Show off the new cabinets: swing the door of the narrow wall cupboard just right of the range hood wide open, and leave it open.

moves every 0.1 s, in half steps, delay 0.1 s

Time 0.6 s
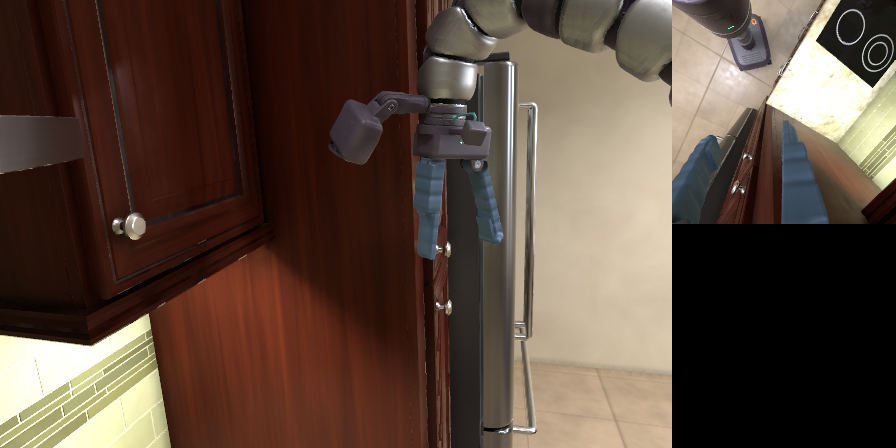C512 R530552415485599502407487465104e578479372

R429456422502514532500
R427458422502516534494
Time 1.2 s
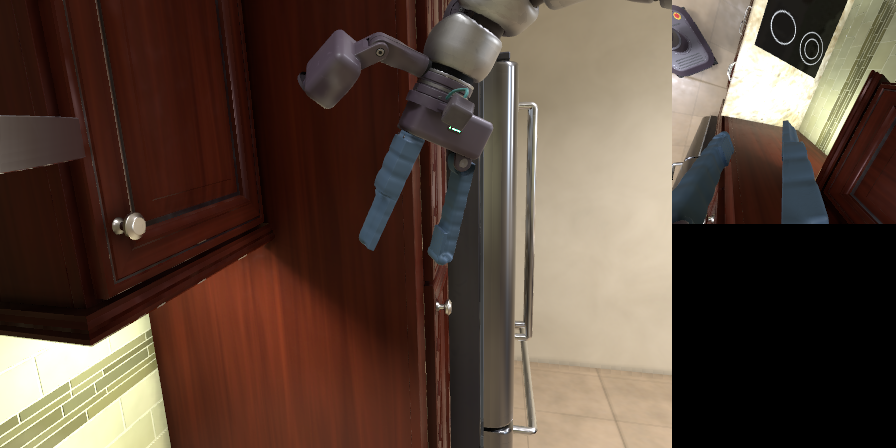C512 R506539391452587509413455480086e587474348

R432460440502516536500
R433464448502516536494
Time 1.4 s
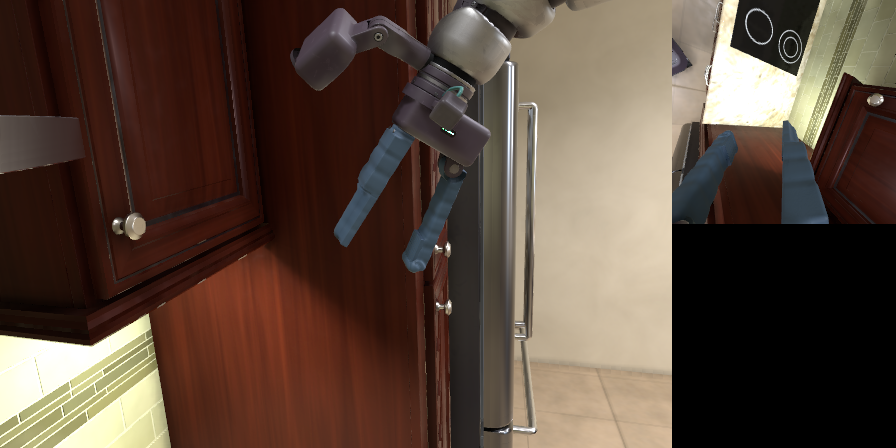C512 R498535384442580513419443485080e589474339

R435466454504516538500
R440466462504516536495
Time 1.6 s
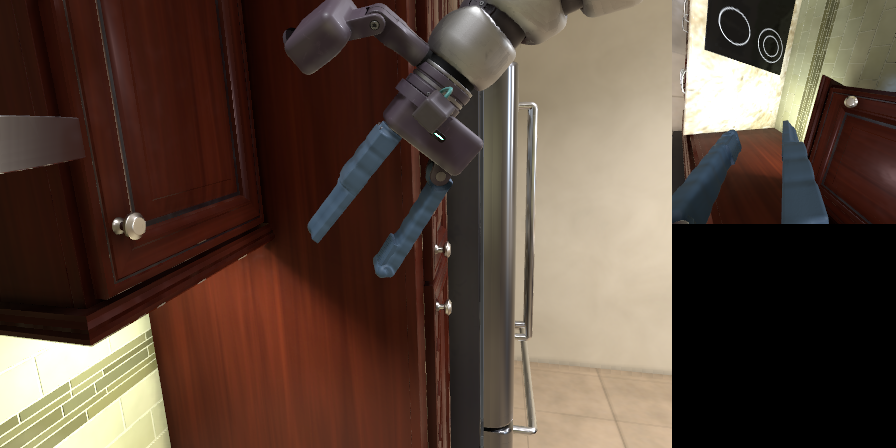C512 R490531379433572518426433489074e591475332

R442472465502516536500
R440472472502516536494
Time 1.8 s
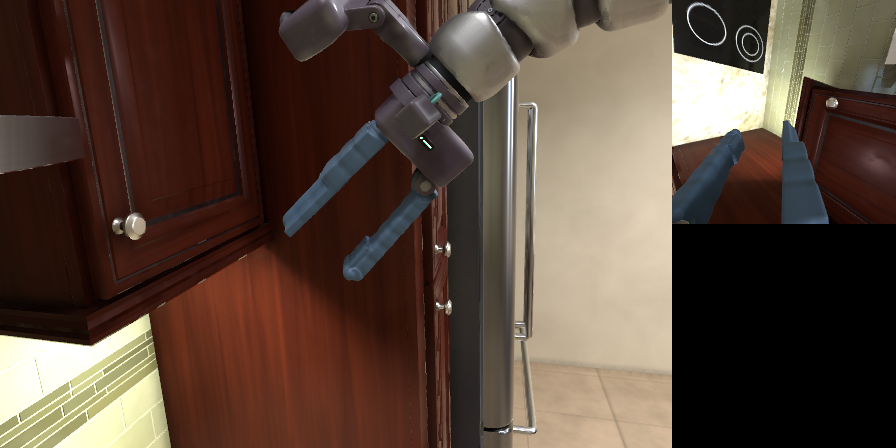C512 R484528375425562522435424493069e592477326

R444474475504516536500
R447474481504516536497
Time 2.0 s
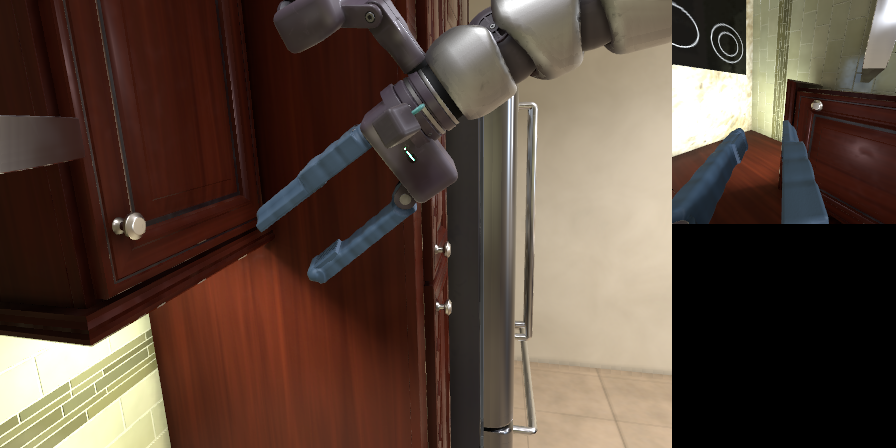C512 R477525372419552527445416496063e592479322

R449478489504516536500
R449478493504516536500
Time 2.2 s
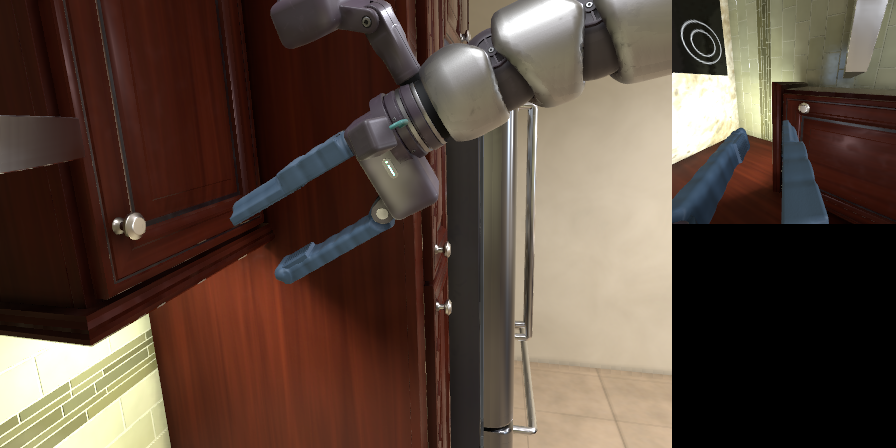C512 R471523370415541532457410498060e591482318

R454484499504518536500
R456482503504518536500
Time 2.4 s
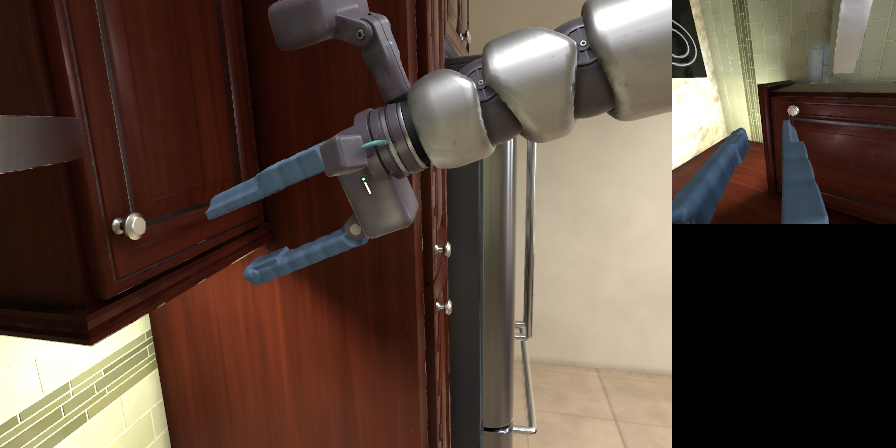C512 R466521370412529538468405500060e588485316

R460486506502516534500e456526499
R465490512502516532500e453522511
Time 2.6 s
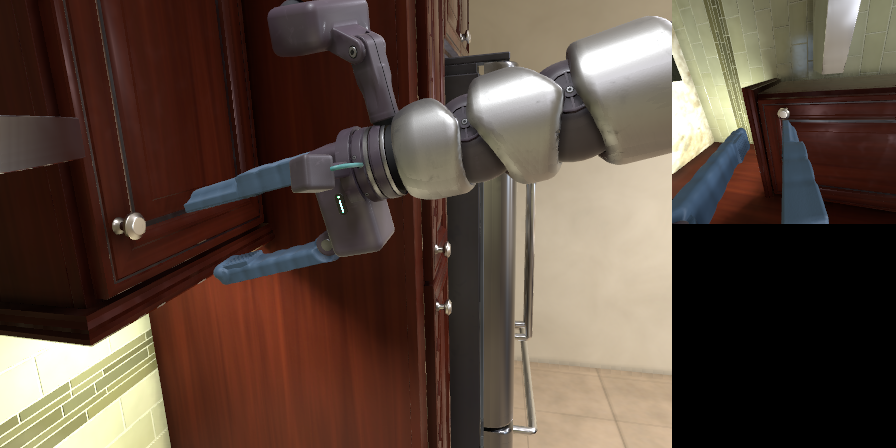C512 R461519370411517543481402501060e584488314

R473494514504514526500
R481492509503510520500
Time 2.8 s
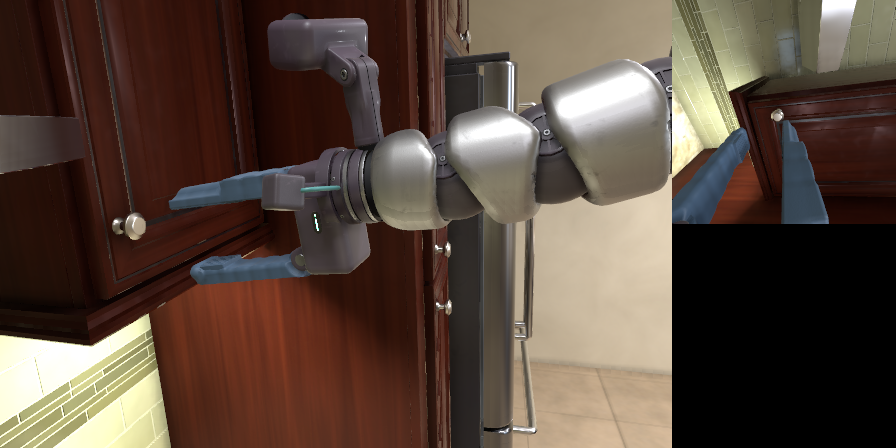C512 R457519372413508548492400501060e579490316

R488494507503506514500
R498498502502504506500
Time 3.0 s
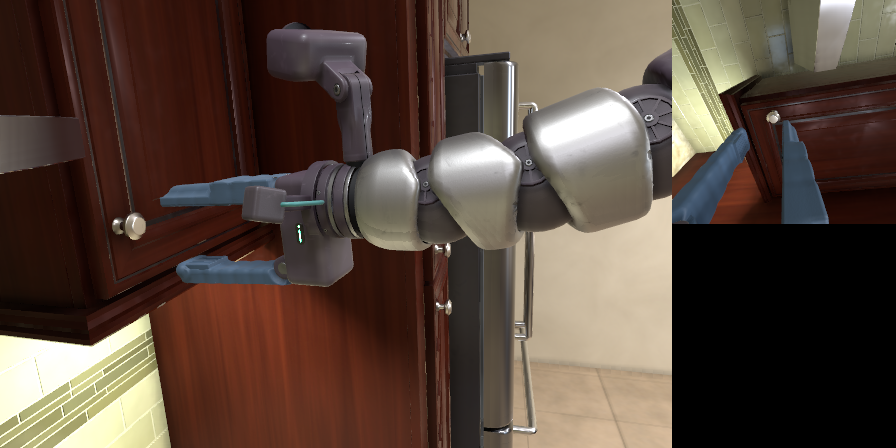C512 R455518373414502550498400501060e575492317

hold
hold
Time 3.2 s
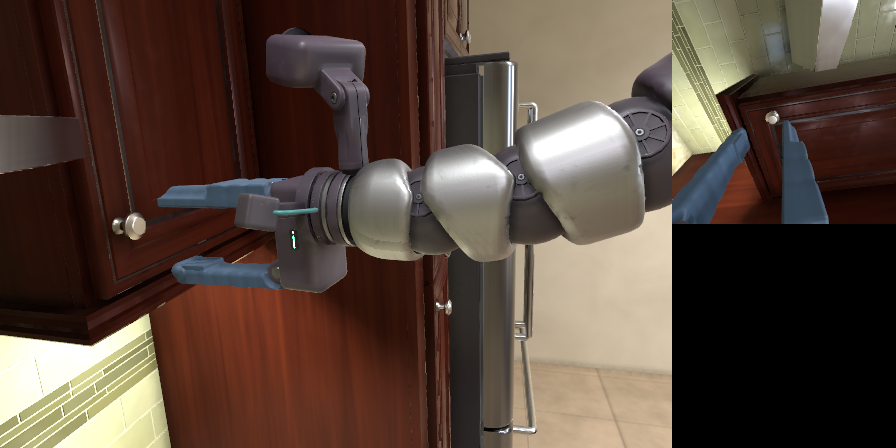C512 R455518373414500551500400500060e574492317

hold
hold
hold
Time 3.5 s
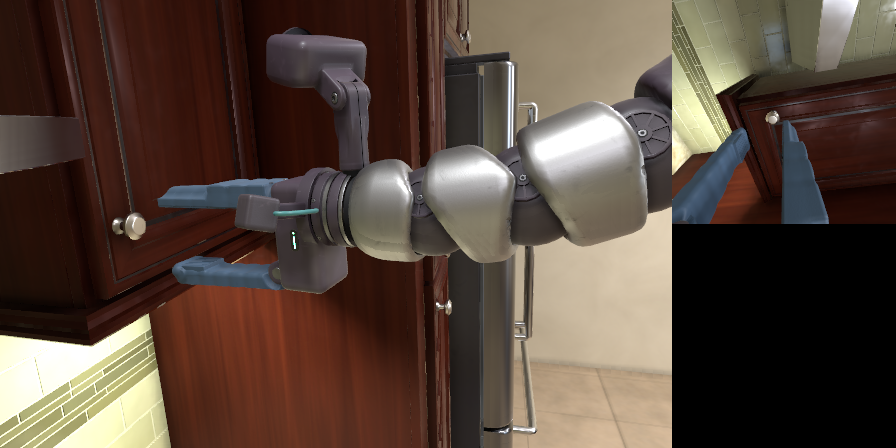C512 R455518373414500551500400500060e574493317

hold
R506494500
R508494500
hold
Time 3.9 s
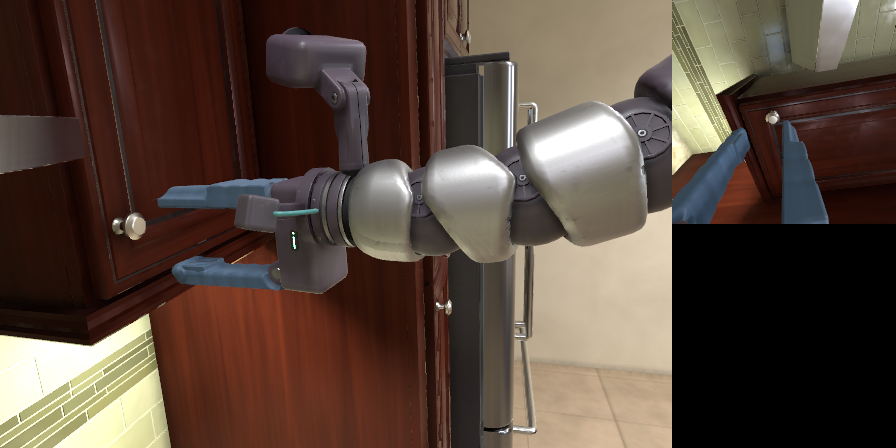C512 R455518373414500551500400500060e574493317

R504496500
hold
